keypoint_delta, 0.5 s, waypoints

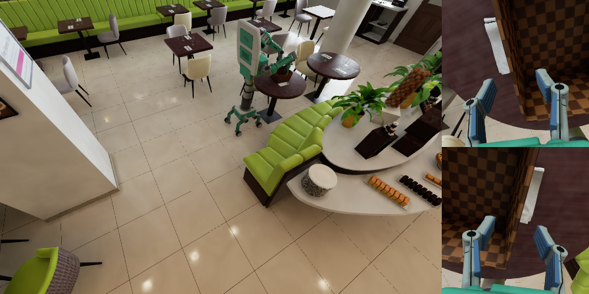R 1009 1499 2599, 0 100 0, 34 0 -94, 58. L 933 1498 2816, 0 100 0, 34 0 -94, 58. Base. Camera 2427, 1 79 61, 100 -2 0

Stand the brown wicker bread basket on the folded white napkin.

R453429460499500500500500500 L437430501499500499500499499 B500500500
